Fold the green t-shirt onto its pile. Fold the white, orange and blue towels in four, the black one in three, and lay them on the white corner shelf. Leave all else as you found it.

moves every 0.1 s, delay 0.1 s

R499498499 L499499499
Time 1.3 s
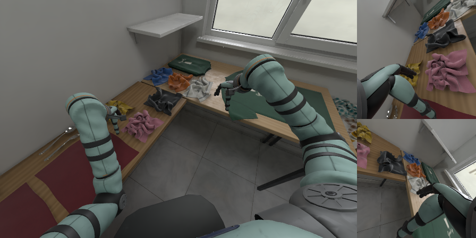C549 R548583348500600500477500597081t513490603i518589604m503590605e608576293 L436601331500600500524500403081t513510603i518411604m503410605e448611261 E486544

E491501
E468503
E436505
E403508
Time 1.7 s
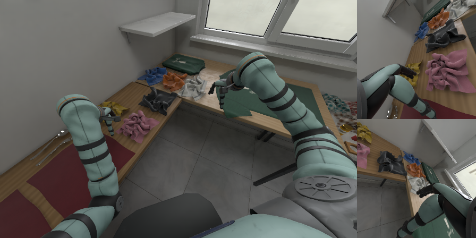C549 R538582352500600500469500595081t513490603i518589604m503590605e603576301 L429601326500600500531500405081t513510603i518411604m503410605e446611257 E482544

L500498498 E378510
E365512
E367512
E382510
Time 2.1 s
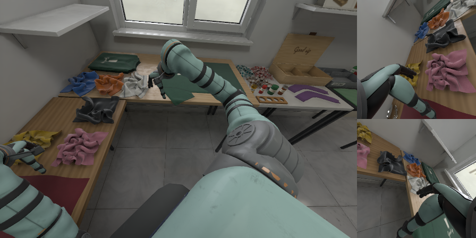C550 R471582356500600500426500567081t513490603i518589604m503590605e553576345 L390601279500600500574500433081t513510603i518411604m503410605e439611228 E451547

E409508
E444505
hold
hold
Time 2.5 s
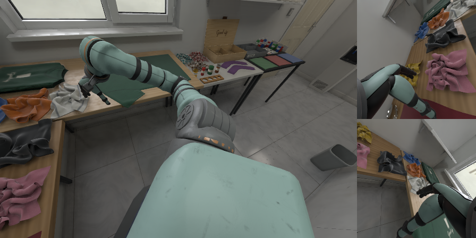C550 R426582337500600500406500534081t513490603i518589604m503590605e506576357 L379601235500600500594500466081t513510603i518411604m503410605e444611206 E430549

hold
hold
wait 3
B503498497
B508493491
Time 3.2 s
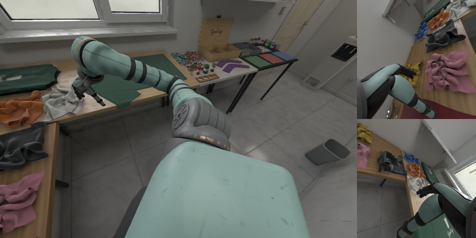C550 R424582336500600500405500532081t513490603i518589604m503590605e503576358 L379601233500600500595500468081t513510603i518411604m503410605e445611205 E428549

B513487484
B519481477
B525476471
R501500503 B530471465
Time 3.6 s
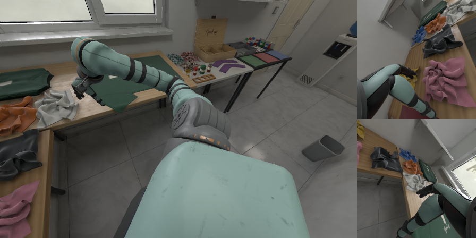C550 R424582336500600500405500532081t513490603i518589604m503590605e502576359 L379601233500600500595500468081t513510603i518411604m503410605e444611207 E428549

B534466460
B537462455
B540459451
B544455447
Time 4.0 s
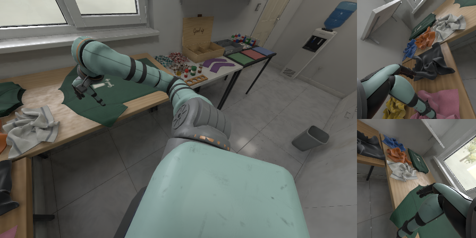C550 R424582336500600500405500532081t513490603i518589604m503590605e504576358 L379601233500600500595500468081t513510603i518411604m503410605e445611206 E428549

B546453445
B547451443
B548450442
B548451442
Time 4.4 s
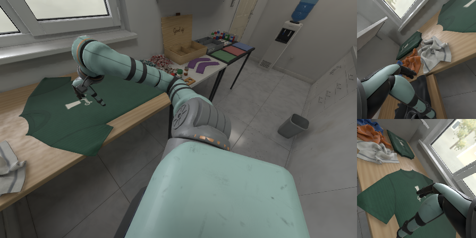C550 R425582336500600500405500532081t513490603i518589604m503590605e504576358 L379601233500600500595500468081t513510603i518411604m503410605e445611206 E428549

B547451442
B546452444
B544454446
B542457449
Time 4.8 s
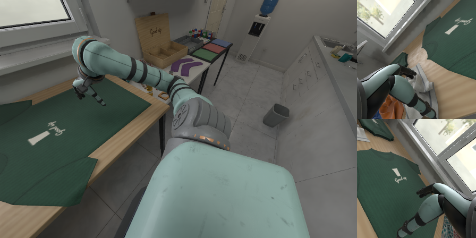C550 R425582336500600500405500532081t513490603i518589604m503590605e504576358 L380601233500600500595500468081t513510603i518411604m503410605e446611205 E428549

B539461453
B535464457
B531468463
B527474469
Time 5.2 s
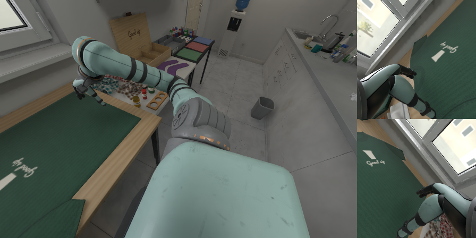C550 R425582336500600500405501532081t513490603i518589604m503590605e505575357 L380601232500600500595499468081t513510603i518411604m503410605e446611205 E428549

B522479474
B516484481
B510490488
B505496494
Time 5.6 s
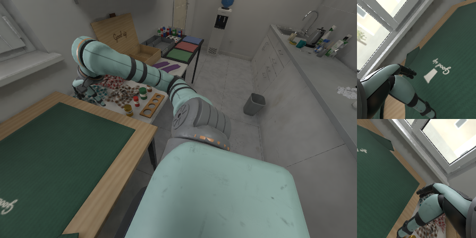C550 R425582335500600500405500532081t513490603i518589604m503590605e504575356 L380601232500600499595499468081t513510603i518411604m503410605e446611204 E428549

hold
hold
hold
hold
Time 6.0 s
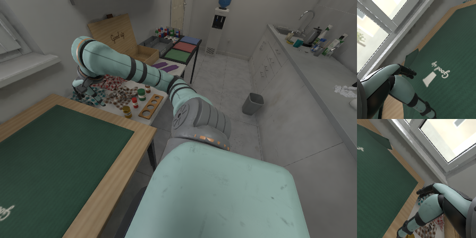C550 R425582336500600500405500532081t513490603i518589604m503590605e503575358 L379601232500600500595500468081t513510603i518411604m503410605e445611205 E428549

hold
hold
hold
hold
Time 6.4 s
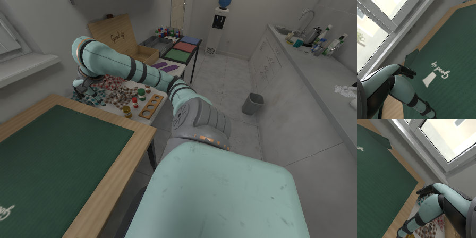C550 R424582336500600500405500532081t513490603i518589604m503590605e504576357 L379601233500600500595500468081t513510603i518411604m503410605e445611205 E428549

E504500
E522499
E550498
E583496
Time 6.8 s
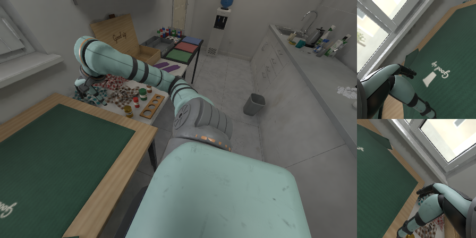C550 R427582338500600500406500535081t513490603i518589604m503590605e507576357 L379601236500600500594500465081t513510603i518411604m503410605e444611207 E430549

E613495
E634494
E646494
E646494
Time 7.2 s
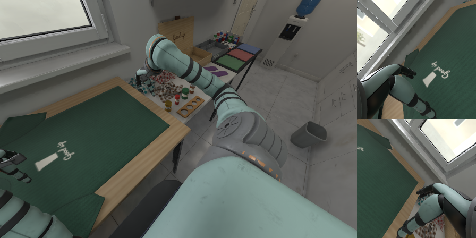C551 R480582358500600500430500572081t513490603i518589604m503590605e560575341 L393600286500600500570500429081t513510603i518411604m503410605e439611232 E455548

E635495
E614496
E585497
E550498
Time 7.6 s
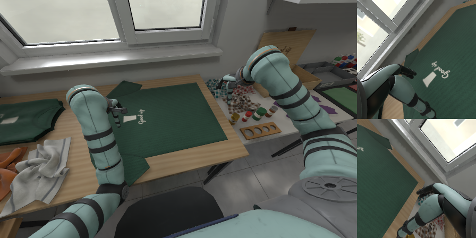C552 R556582345500600500483500599081t513490603i518589604m503590605e612575286 L443600336500600500517500401081t513510603i518411604m503410605e451610265 E490546

hold
hold
hold
hold
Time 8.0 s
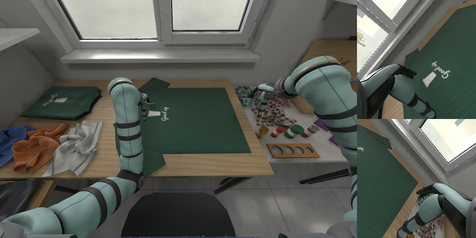C551 R575582334500600500500500600081t513490603i518589604m503590605e620575266 L462600344500600500500500400081t513510603i518411604m503410605e457610272 E500546

hold
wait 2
Le480502505
Le460502510
Le453499512
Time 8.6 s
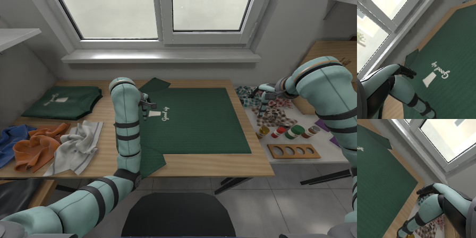C551 R575582334500600500501500600081t513490603i518589604m503590605e620575265 L463600344499600500499500400081t513510603i518411604m503410605e454611273 E500546

Le450494513
L499498499e446488514
Le443481515
Le442473516
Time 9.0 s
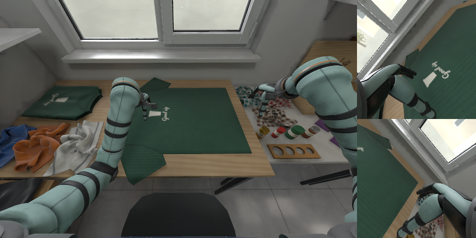C551 R575582334500600500501500600081t513490603i518589604m503590605e621575265 L463600344499600500499500400081t513510603i518411604m503410605e433609279 E500546

Le444465516
Le449458515
Le455453514
Le471464509
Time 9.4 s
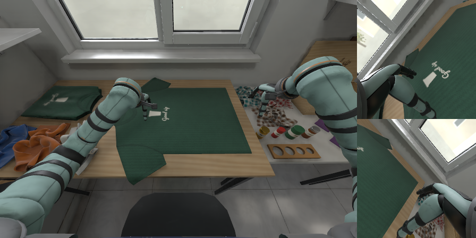C551 R575582333500600500501500600081t513490603i518589604m503590605e621575265 L463600344499600500500500400081t513510603i518411604m503410605e409594286 E500546

hold
L499498499
L499499499
hold
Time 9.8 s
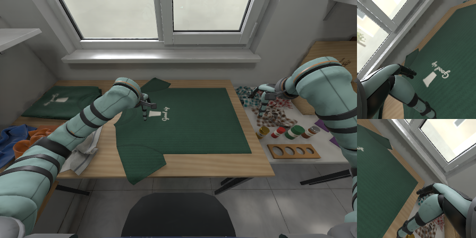C551 R575582334500600500501500600081t513490603i518589604m503590605e621575265 L463600344500600500499500400081t513510603i518411604m503410605e402585288 E500546

R500499499t500503501i500497501m500497500 L497499498t500497501i500503501m500503500
R500502498t500509501i500491501m500491500 L490499496t500492501i500509501m500509500
R501506497t500512501i500489501m500488500 L480499493t500488501i500511501m500512500
R502511497t500511500i500490500m500489500 L468500490t500489500i500510500m500511500
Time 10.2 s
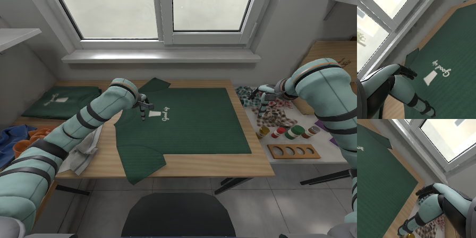C551 R575583333500600500501500600075t513496605i518582606m503584605e621576265 L460600343500600500499500400075t513505605i518418606m503416605e400585287 E500546

R503516497t500510501i500495501m500497500 L460501487t500489501i500505501m500503500
R503520496t500501500i500499500m500498500 L457504487t499500500i500501500m500502500
R504524496t500507500i500496500m500497500e493524488 L458506487t500494500i500503500m500502500
R504529497t501520498i500487499m500492499 L459509487t501480498i500513499m500508499
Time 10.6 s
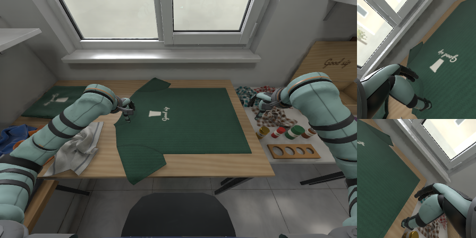C551 R577592332500600500501500600059t513505605i518576606m503577605e620582261 L442602338500600500499500400060t513496605i518424606m503423605e387584275 E500546

R505534497t500499500i500500499m500499500 L462513488t500501499i500499499m500502500
R504538497m500501500 L467517490i500497499m500499500
R504541497e486528479 L474521492i500494500e493510471
R503541498 L482530494t500505500
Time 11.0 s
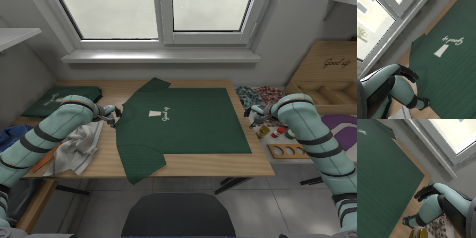C551 R579608332500600499501501600054t513507605i518573605m503574605e616593253 L427609334500600500499500400054t513493604i518427605m504426605e377584260 E500546

R502537499501500499500 L489535495
R501529499 L494531497
R501519499 L497522498
R500508499 L499510498
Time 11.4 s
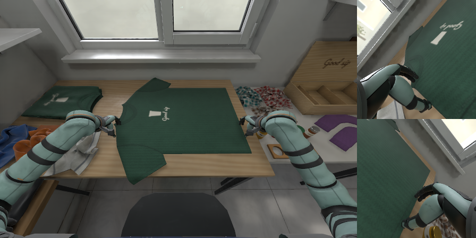C551 R580623331500600500500500600057t513505605i518575605m503574605e611602245 L422623332500600499499499400058t513496604i518425605m503425605e378591250 E500546

R500501498
hold
L500499499
hold
hold
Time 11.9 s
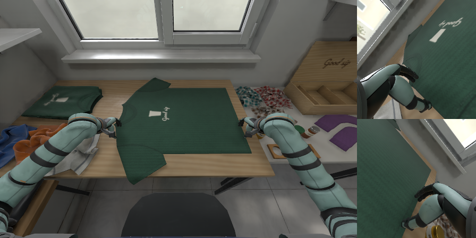C551 R580625331501600500500500600057t513505605i518575605m503574605e610603244 L422625332500600500499500400058t513496604i518425605m503425605e378592249 E500546

R500498499 L501497499
R500497499
L500498499
hold
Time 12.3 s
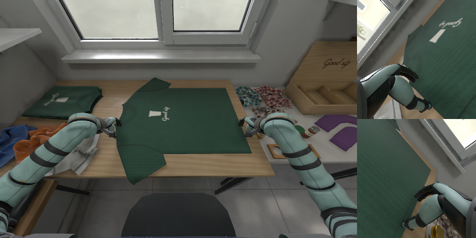C551 R580624331501600500501500600057t513505605i518575605m503574605e611603244 L422625332500600500499500400058t513496604i518425605m503425605e378592249 E500546

hold
R501500499 L501500499
R501503499 L503502500
R501506500500500501500 L504505500
R501507500 L505507499501500500500
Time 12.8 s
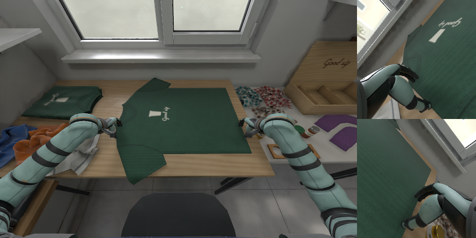C551 R580626331500600500501500600057t513505605i518575605m503574605e610603244 L423626332500600500499500400058t513496604i518425605m503425605e379593250 E500546

R500508499 L503508499
R500508499 L501508499
R500506499 L500506499
R500504499 L500504499
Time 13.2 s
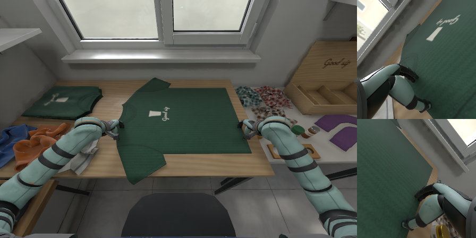C551 R581630331500600500501500600057t513505605i518575605m503574605e609604243 L424630332500600500499500400058t513496604i518425605m503425605e380595249 E500546

R500502499
Rt500499499
L500501500
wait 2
Rt500504500i500496500m500497500 Lt500496500i500502500m500503501
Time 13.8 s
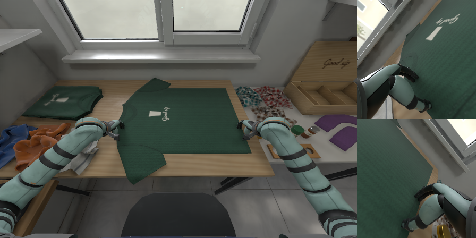C551 R580630332500600501500499600058t513504604i518575605m503574605e609605243 L424630333500600501499501400059t513496604i518425605m504425605e381596249 E500546

Rt500507500i500494500m500495500 Lt500494500i500505500m500505501
Ri500494501m500495501
Rt500506501i500494501m500495501 Lt500495500i500505500m500505500
Rt500506500i500495500m500495500 Lt500495500i500505500m500505500
Rt500505500m500495500 Lt500495500i500505500m500505500
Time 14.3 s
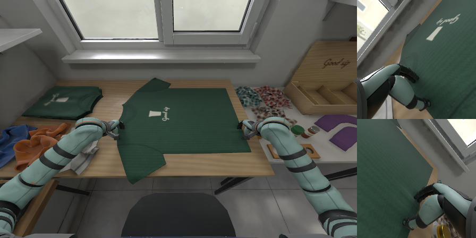C551 R580630332500600501500499600049t513509604i518570606m504570605e609605243 L424630333500600501499501400051t513492604i518429605m504428605e381596249 E500546

Ri500495500m500495500 Lt500495500i500505500m500505500
Rt500504500i500495500m500495500 Li500505500m500505500
Rt500505500i500495500 Lt500496500i500505500m500505500
Ri500495500m500496500 Lt500496500i500505500m500505500
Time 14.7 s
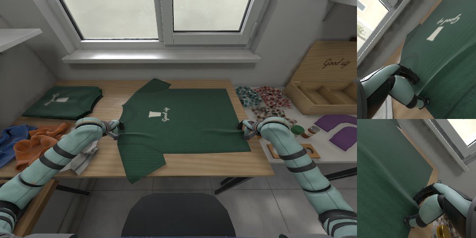C551 R580630332500600501500499600041t513512604i518565605m504565605e609605243 L424630333500600501499501400043t513489604i518433605m504433605e381596249 E500546

Rt500504500i500495500m500496500 Lt500496500i500505500m500505500
Rt500504500i500495500m500496500 Lt500496500i500505500m500505500
Rt500504500i500494500m500496500 Lt500495500i500506500m500505500
Rt500505500i500494500m500496501 Li500506500m500505500
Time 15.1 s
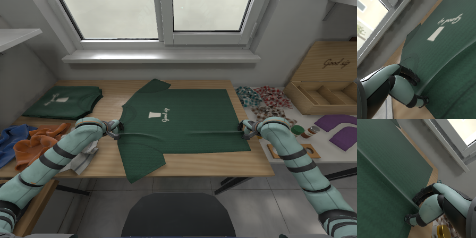C551 R580630332500600501500499600033t513515604i518561606m504561605e609605243 L424630333500600501499501400036t513486604i518438606m504438605e381596249 E500546

Ri500494500m500496501 Lt500495500i500506500m500505500
Rt500505500i500493500m500495500 Lt500495500i500506500m500505500
Rt500505500i500493500m500495500 Lt500495500i500507500m500505500
Rt500505500i500493499m500495500 Lt500495500i500507500m500505500
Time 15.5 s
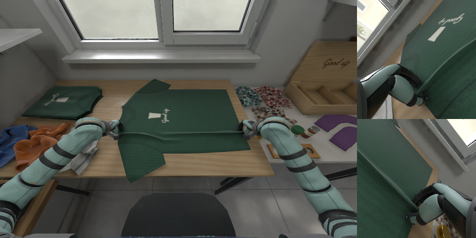C551 R580630332500600501500499600024t513518605i518555606m504556605e609605243 L424630333500600501499501400026t513482605i518443606m504444605e381596249 E500546

Rt500505500i500492499m500495500 Lt500495500i500507499m500505500
Rt500506500i500493499m500495500 Lt499495500i500508499m500505500
Rt500506500i500494500m500495500 Lt499494500i500507500m500505500
Rt500506500i500494500m500495500 Lt499494500i500506500m500505500
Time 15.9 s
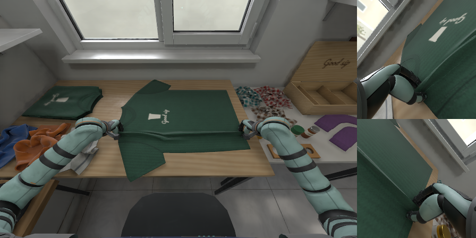C551 R580630332500600501501499600013t513523605i518547606m504549605e609605243 L424630333500600501499501400015t513478605i518451606m504450605e381596249 E500546

Rt500507499i500494499m500495500 Lt500493500i500507499m500505500
Rt500508499i500493498m500495500 Lt500493500i500508498m500506500
Rt500508499m500495500 Lt500492499m500506500
Rt500502500m500495500 Lt500497499m500506499
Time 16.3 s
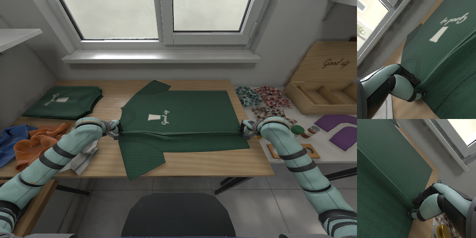C551 R580630332500600500501500600003t513527605i518542605m504544605e609605243 L424630333500600501499501400005t513473606i518457606m504455606e381595249 E500546

Rt500504499i499498499m500499500 Lt500494498i499503499m500502499
Rt501520493i498488495m500495497 Lt501479493i498512495m500506497
Rt504534484i496479489m501490494 Lt503465484i497520489m501510494
Rt506541476i497473483m501487492 Lt506457475i497526483m501513491
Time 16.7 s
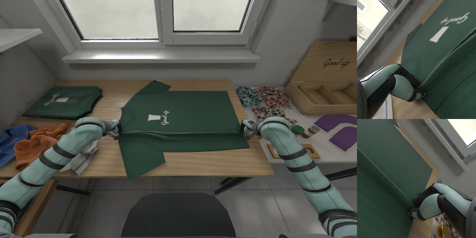C551 R580630332500600500501500600000t513528605i517542605m504541605e609605243 L424630333500600501499501400002t513473605i517459605m503458606e381595249 E500546

Li497526484m502513492
hold
hold
Ri496474483
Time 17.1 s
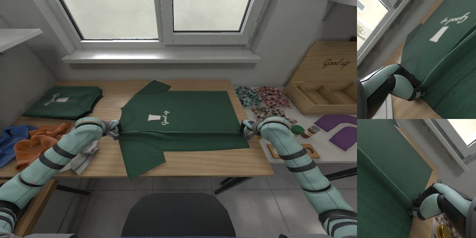C551 R581630332500600500501500600000t513529605i518540605m503540605e609605243 L424630333500600501499501400000t513471605i518459605m504458605e381595250 E500546

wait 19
R501493500 L499493500
R501483500 L498483500
R502471499 L498471500
R502462498501500500500e509489510 L499462498502500499500
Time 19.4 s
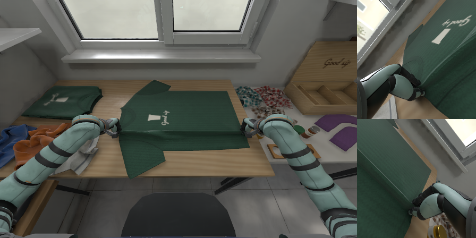C551 R581625331500600500501500600000t513529605i518540605m503540605e610603243 L423625332500600500499500400000t513471605i518459605m504458605e380594249 E500546

R501459498503500500500 L499459497503500500500
R500459499504500500500 L499459499504500500500
R501460500505500500500 L500459500504500500500
R501460501505500500500 L500460500504500500500
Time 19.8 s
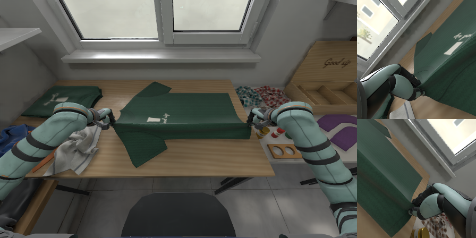C551 R581608332500600505500495600000t513530605i518540605m503540605e615597248 L423607332500600506499506400000t513471605i518459605m504458605e375586252 E500546

R500460501504500500500e508483513 L500460501505500500500e495484508
R500460501504500500500e507482514 L499460501505500500500
R500459501505500500500e508480513 L499460501504500500500
R500461501505500500500e508479513 L500461501504500500500
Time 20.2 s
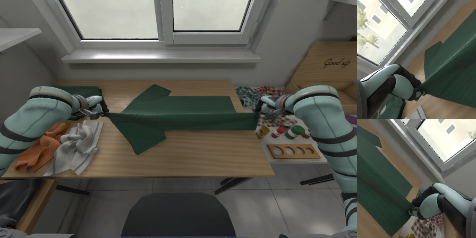C551 R581590333500599512501488599000t513530605i518540605m503540605e619589253 L423590333500599513499513401000t514471605i518458605m504458605e373578256 E500546

R501468501504500500500e506483511 L500468501504500500500
R501477501e503488508 L500477501503500500500
R500487500501500501500e501494504 L500487500
hold
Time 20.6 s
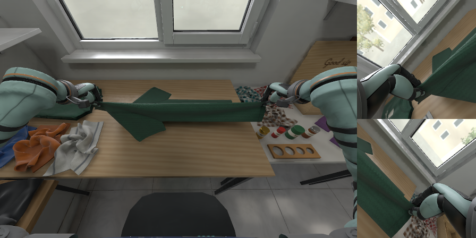C551 R581578334500599517501483599000t513530605i518540605m503540605e622582257 L423578334500598518500518402000t514471605i518458605m504458605e371570259 E500546

hold
hold
hold
hold
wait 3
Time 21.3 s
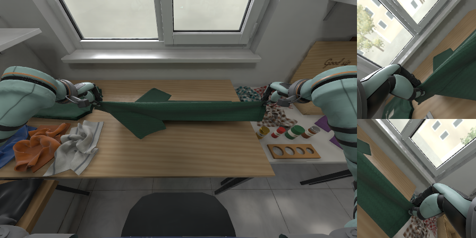C551 R581578334499599517501483599000t513530605i518540605m503540605e622581258 L423578334500598518500518402000t514471605i518459605m504458605e371569259 E500546

hold
hold
hold
hold
hold
hold
hold
hold
hold
hold
Li496527483
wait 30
R500491498501500500500 L500491498501500500500
R500484497502500500500 L500483497502500500500
R501477496503500500500 L500476496503500500500
R500470495503500500500 L499470495503500500500
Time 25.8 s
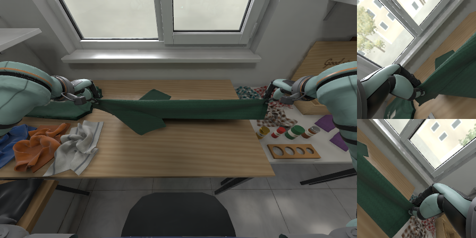C551 R581574333500598519501481598000t513530605i518540605m503540605e623579258 L423573334500598520500520402000t514471605i518458605m504458605e370567260 E500546

R500464495503500500500e506477507 L499465495503500500500
R500460495504500500500e505476508 L499461495504500500500
R500459495505500500500e505473506 L500459494505500499500
R501460494505500500500e505471503 L500460494504500499500
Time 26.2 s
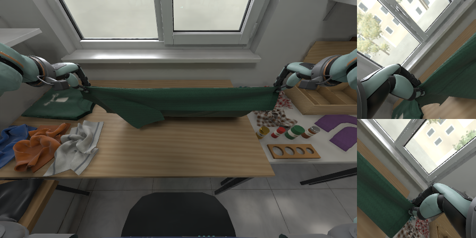C551 R581558332500597525501475597000t513530605i518540605m503540605e626568260 L423558332500597525500525403000t514471605i518458605m504458605e369557260 E500546

R501459494504500500500e504473504 L499459494504500500500
R500459494504500500500e502473505 L499459494505500500500
R500459494504500500500e501473504 L500459494504500500500
R501459494504500500500 L500459494504500500500
